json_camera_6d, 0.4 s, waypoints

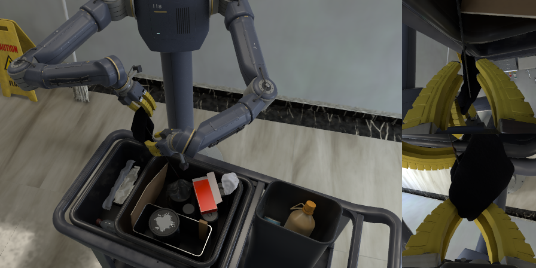R -191 -84 1359, 44 50 75, -83 -10 55, 8. L -172 31 1348, -58 2 81, -66 58 -48, 26. Camera 2085, 0 -63 -78
{"right": {"position": [-0.191, -0.084, 1.359], "rotation": [-0.352, 0.861, -0.368, -0.826, -0.101, 0.554], "gripper": 0.008}, "left": {"position": [-0.172, 0.031, 1.348], "rotation": [0.484, 0.811, 0.327, -0.655, 0.584, -0.479], "gripper": 0.026}}

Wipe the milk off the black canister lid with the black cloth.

{"right": {"position": [-0.191, -0.084, 1.359], "rotation": [-0.351, 0.861, -0.369, -0.826, -0.099, 0.555], "gripper": 0.004}, "left": {"position": [-0.169, 0.031, 1.348], "rotation": [0.484, 0.811, 0.327, -0.655, 0.584, -0.479], "gripper": 0.000}}
